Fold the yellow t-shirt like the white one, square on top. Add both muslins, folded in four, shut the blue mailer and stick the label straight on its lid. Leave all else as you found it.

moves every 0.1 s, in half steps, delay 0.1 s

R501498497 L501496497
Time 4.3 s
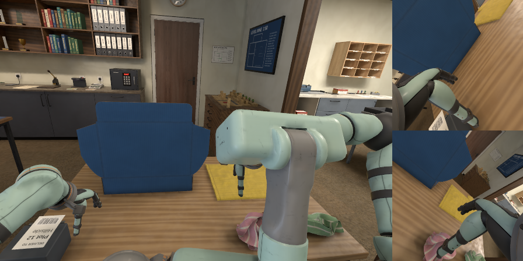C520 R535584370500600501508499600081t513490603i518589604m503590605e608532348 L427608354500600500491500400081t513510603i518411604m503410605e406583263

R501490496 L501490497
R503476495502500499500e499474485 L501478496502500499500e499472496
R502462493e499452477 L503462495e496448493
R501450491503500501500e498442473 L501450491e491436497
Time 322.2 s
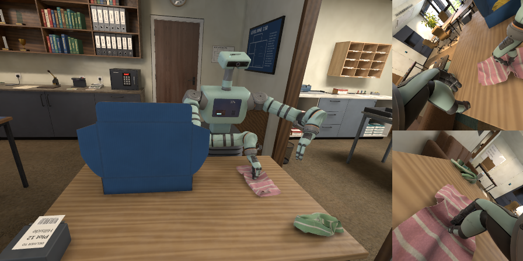C520 R582637458500600496519496402000t512529605i517541605m504541605e503600496 L625598446500600500561500579034t513484605i518437605m504437605e669575527

hold
Rt503524490i498485492m502491496
hold
hold
Ri498484492
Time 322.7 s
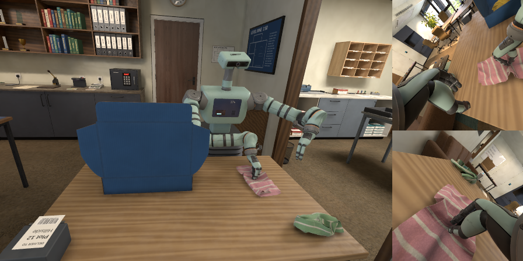C520 R582637458500600496519496402000t512529605i518541605m502540605e503600496 L625598446500600500561500579034t513484605i518437605m504437605e669575527

hold
R497502503
hold
R496504501
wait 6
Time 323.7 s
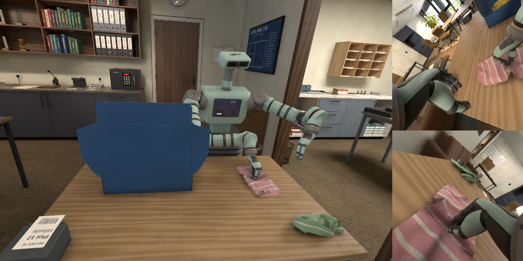C520 R582637458500600496520496402000t512529605i518540605m502540605e503600496 L625598446500600500561500579034t513484605i518437605m504437605e669575527

hold
R498492501
R497488503
R497484503501502497500
R497482503
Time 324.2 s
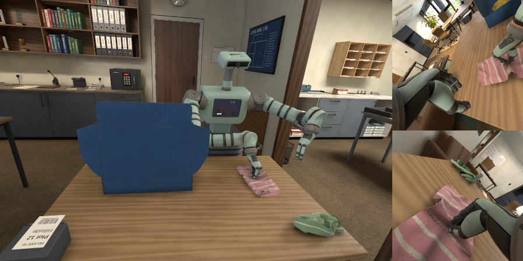C520 R582636458501600496519496402000t512529605i518540605m502540606e503600496 L625598446500600500561500579034t513484605i518437605m504437605e669575527

R499480503
R499478503
R499472503
R496466501502500499500
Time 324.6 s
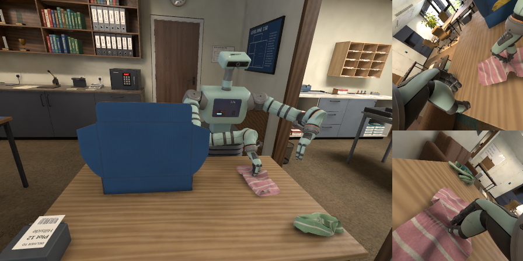C520 R582632458501600496519496402000t512529605i518540605m502540606e503599495 L625598446500600500561500579034t513484605i518437605m504437605e669575527

R496464501503500501500
R497464503
R497462503
R496464501502500499500
